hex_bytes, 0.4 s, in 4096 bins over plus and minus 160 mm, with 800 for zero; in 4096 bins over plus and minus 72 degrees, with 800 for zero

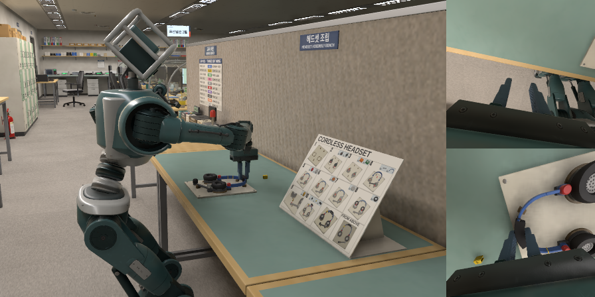R 89 476 1684, 0 100 0, -95 0 -33, 19. L -290 335 1926, 0 100 0, 31 0 -95, 37. Base. Camera 517, 0 21 98, 100 0 0

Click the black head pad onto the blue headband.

8047FE81B800800800EB5800800800800800800A90800800800
